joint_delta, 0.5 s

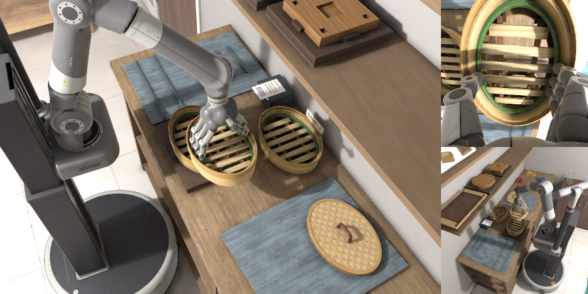R joints 7 11 -17 117 -16 57 138, 477 -198 1027, 3 -9 -100, -100 -7 -2, 141, tips 0 -78 178, 30 86 178, 0 86 178, -30 85 178. Torso joints 752. Base. Camera 148 -1014 2134, 23 57 -79, 93 -37 0

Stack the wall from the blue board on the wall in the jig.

R383421556589435499715511t500474489i500517493m500501500r500521491 B500500500
